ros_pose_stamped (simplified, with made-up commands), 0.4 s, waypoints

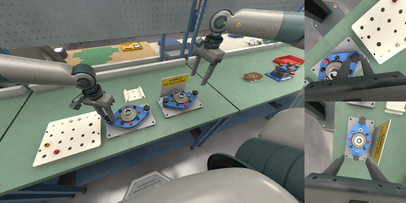R 500 -430 193, 0 0 -100, 100 0 0, 84. L 493 99 66, 0 0 -100, 51 86 0, 37. Base. Camera 129 -27 530, 63 -22 -74, -33 -95 0
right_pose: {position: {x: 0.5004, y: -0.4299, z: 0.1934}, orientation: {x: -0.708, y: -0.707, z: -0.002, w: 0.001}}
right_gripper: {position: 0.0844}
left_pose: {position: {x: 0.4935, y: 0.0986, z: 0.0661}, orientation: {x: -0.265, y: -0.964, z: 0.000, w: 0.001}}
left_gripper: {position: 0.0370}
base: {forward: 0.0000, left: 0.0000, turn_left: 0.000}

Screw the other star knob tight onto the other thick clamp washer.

right_pose: {position: {x: 0.5006, y: -0.4300, z: 0.1933}, orientation: {x: -0.708, y: -0.706, z: -0.001, w: 0.000}}
left_pose: {position: {x: 0.4944, y: 0.0977, z: 0.0664}, orientation: {x: -0.462, y: -0.887, z: 0.000, w: -0.003}}
left_gripper: {position: 0.0009}
